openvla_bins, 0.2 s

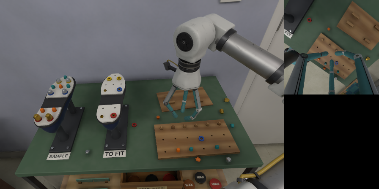R 142 71 627, 6 74 67, 98 -16 10, 27, tips 0 -20 200, 17 10 200, -17 10 199. Base. Camera 590, -6 -74 -67

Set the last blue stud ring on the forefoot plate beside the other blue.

156 153 130 128 128 128 39 128 128 128 128 128 128 128 128 128 128 128 128
